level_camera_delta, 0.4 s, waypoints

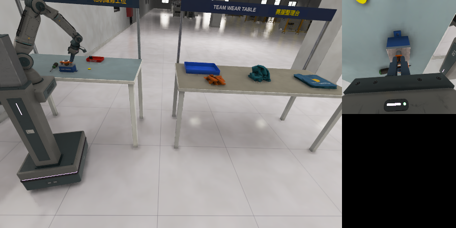R -889 521 1604, -43 90 -1, 3 0 -100, 8. Base. Camera 1476, 3 55 83, 100 -6 0

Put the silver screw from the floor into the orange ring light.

R500503500500500500499 B500500500
